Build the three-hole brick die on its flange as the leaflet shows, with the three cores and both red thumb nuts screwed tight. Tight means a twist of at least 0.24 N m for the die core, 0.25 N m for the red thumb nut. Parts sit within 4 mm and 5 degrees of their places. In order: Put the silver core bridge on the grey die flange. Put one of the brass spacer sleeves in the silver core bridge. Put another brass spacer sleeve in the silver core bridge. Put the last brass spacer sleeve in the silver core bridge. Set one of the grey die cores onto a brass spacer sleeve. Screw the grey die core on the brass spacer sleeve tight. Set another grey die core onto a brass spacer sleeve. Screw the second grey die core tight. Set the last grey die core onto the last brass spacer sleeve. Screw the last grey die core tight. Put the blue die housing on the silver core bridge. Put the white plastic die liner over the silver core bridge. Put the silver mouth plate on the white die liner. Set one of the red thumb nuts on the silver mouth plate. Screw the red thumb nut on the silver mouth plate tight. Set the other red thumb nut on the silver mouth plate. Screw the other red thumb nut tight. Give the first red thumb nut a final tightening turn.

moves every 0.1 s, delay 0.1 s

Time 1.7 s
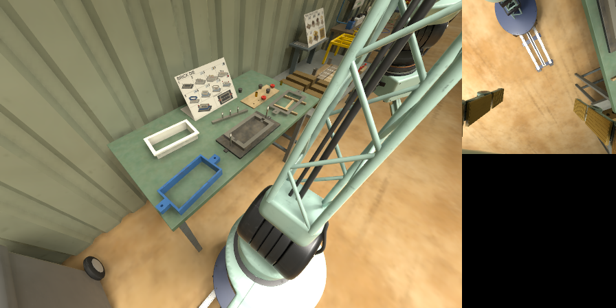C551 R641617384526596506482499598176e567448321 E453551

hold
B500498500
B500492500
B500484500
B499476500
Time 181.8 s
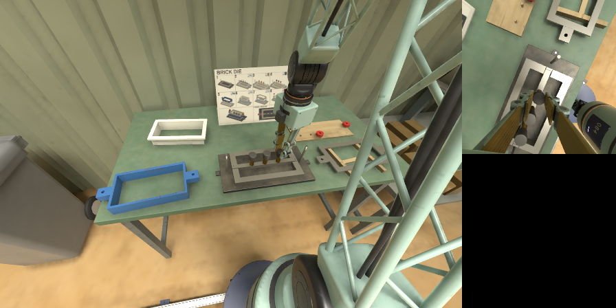C548 R555634376500600500527500404032e553450313 E489548

R500501500500541499500
R500501500500541500500
R500501500500541501500
R500501500501541500500
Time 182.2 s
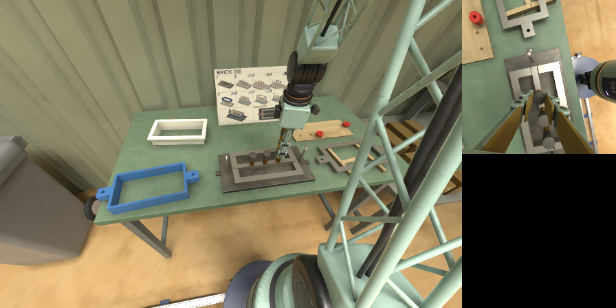C548 R555634376500600499466500406032e552450313 E489548

R500501500500541500500
R500501500500541500500
R500501500500541500500
R500501500500541500500
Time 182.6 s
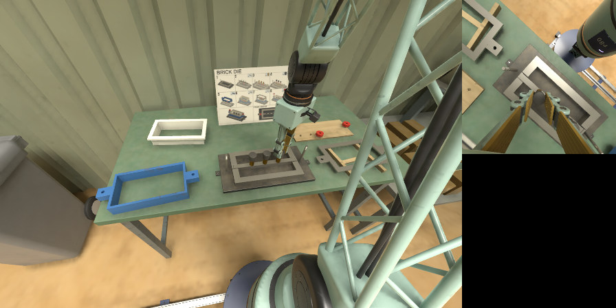C548 R555634376500600500418500443032e553450314 E489548

R500501500500535500500
R500501500500519500500
hold
hold
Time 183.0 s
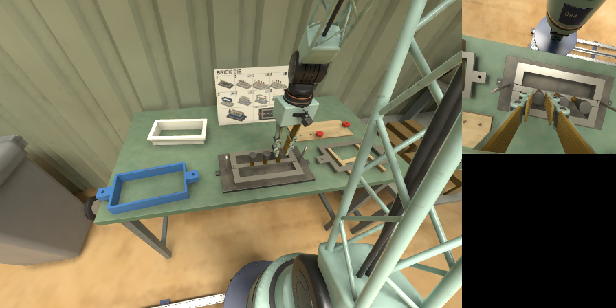C548 R555634376500600499402500480032e553450314 E489548

R500501500500499500514
R500501500500496500500
R500501500500482500500
R500500500500466500500
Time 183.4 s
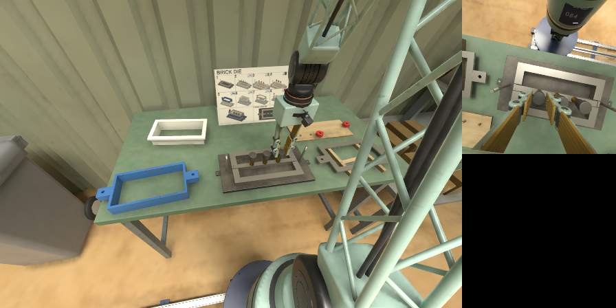C548 R555635376500600499405500469046e553450314 E489548

R500499500500459500500
R500500500500459500500
R500500500500460500500
R500500500500460500500
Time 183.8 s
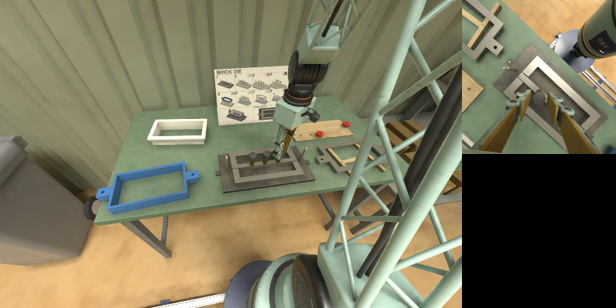C548 R555635376500600500439500421046e552450313 E489548

R500500500500459500500
R500500500500459500500
R500500500500460500500
R500500500500460500500
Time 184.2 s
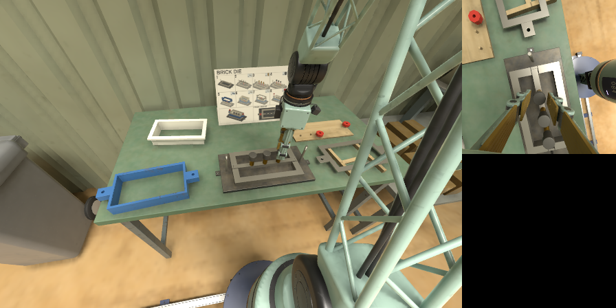C548 R555634376501600500496500400046e552450313 E489548

R500500500500460500500
R500500500500460500500
R500500500500460500500
R500500500500460500500
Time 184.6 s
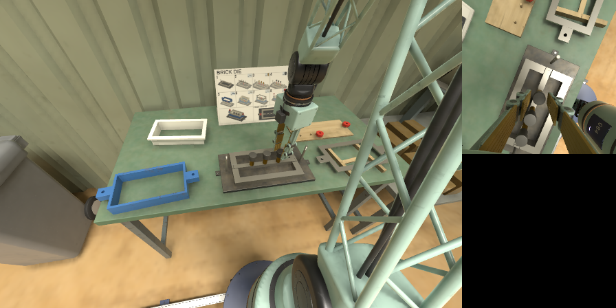C548 R555635376500600500553500415046e552450313 E489548

R500500500500460500500
R500500500500460500500
R500500500500460500500
R500500500500460500500
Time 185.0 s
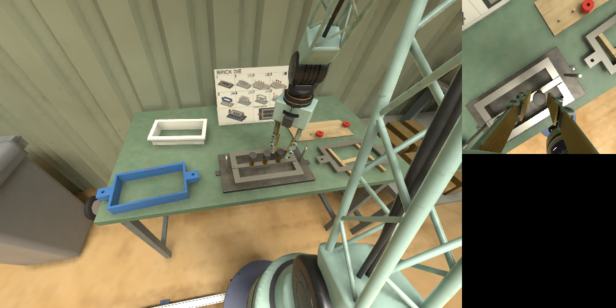C548 R555635376500600500592500461046e553450313 E489548

R500500500500460500500
R500500500500460500500
R500500500500460500500
R500500500500459500500
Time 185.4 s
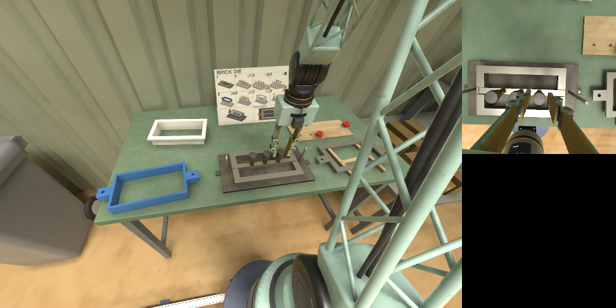C548 R555635376500600500598500520046e553450313 E489548

R500500500500460500500
R500500500500460500500
R500500500500460500500
R500500500500460500500
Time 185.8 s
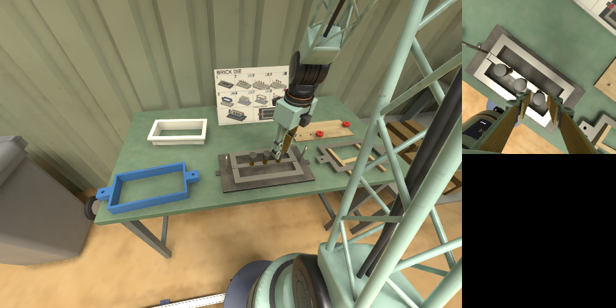C548 R555635376499600500569500572046e553450313 E489548

R500500500500460500500
R500500500500460500500
R500500500500460500500
R500500500500459500500
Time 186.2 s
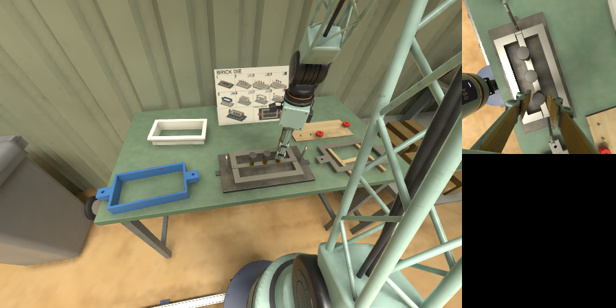C548 R555634376499600500516500599046e553450313 E489548

R500500500500459500500
R500500500500460500500
R500500500500460500500
R500500500500459500500
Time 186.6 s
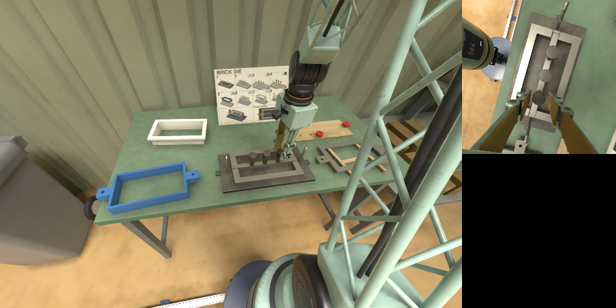C548 R555635376500600499456500590046e553450314 E489548

R500500500500459500500
R500500500500468500475
R500500500500485500500
R500500500500506500500
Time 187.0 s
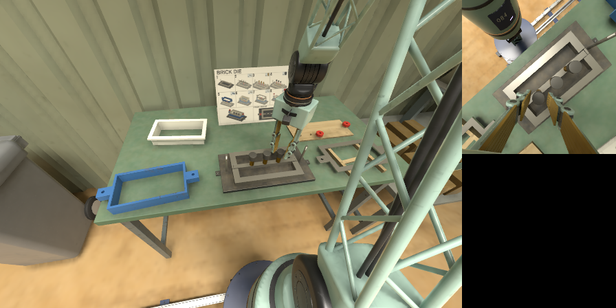C548 R555634376500600499421500562041e553450314 E489548

R500500500500526500500
R500500500500538500500
R500500500500541500500
R500500500500541500500
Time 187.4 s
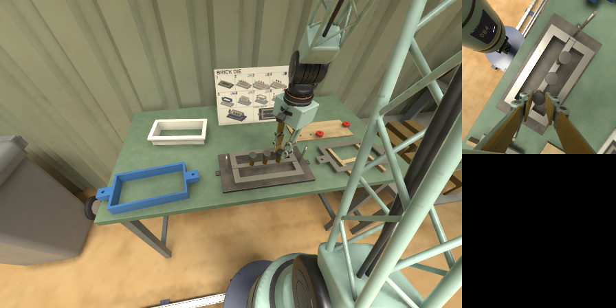C548 R555634376500600499458500591032e553450314 E489548

R500500500500542500500
R500500500500541500500
R500500500500541500500
R500500500500541500500
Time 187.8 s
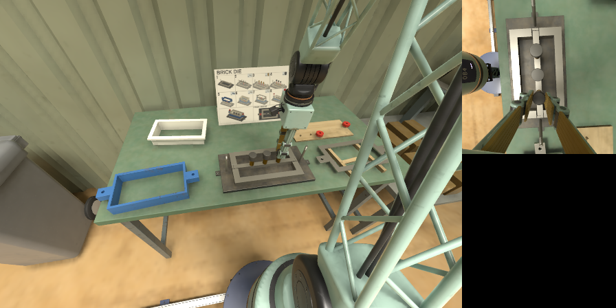C548 R555635376500600500519500598032e553450313 E489548

R500500500500541500500
R500500500500541500500
R500501500500541500500
R500501500500541500500
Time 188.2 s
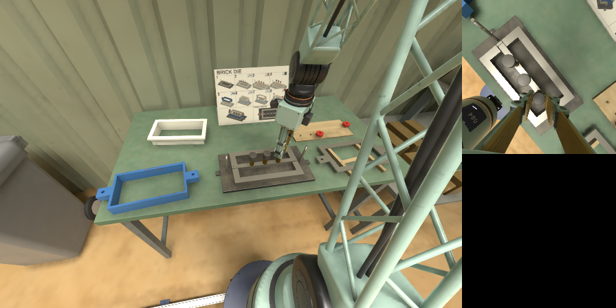C548 R555635376500600500572500569032e553450313 E489548

R500501500500541500500
R500501500500541500500
R500501500500541500500
R500501500500541500500
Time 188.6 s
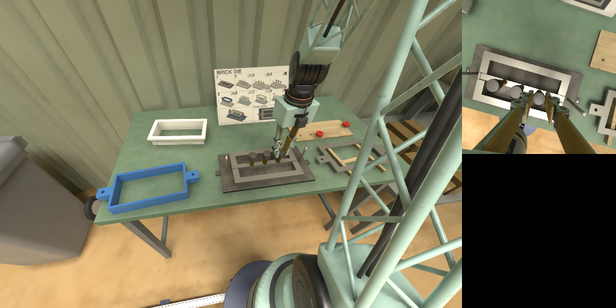C548 R555635376500600500599500514032e553450313 E489548

R500501500500541500500
R500501500500541500500
R500501500500541500500
R500501500500541500500
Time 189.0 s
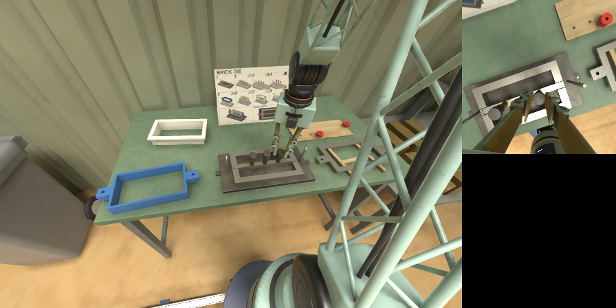C548 R555635376500600500589500454032e553450313 E489548

R500501500500541500500
R500501500500541500500
R500501500500541500500
R500501500500541500500
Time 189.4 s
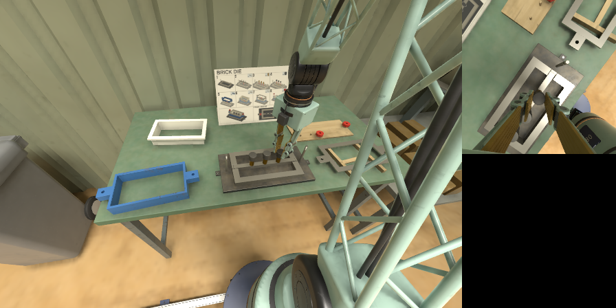C548 R555635376500600500546500411032e553450313 E489548

R500501500500541500500
R500501500500541500500
R500501501500541500500
R500501501500541500500
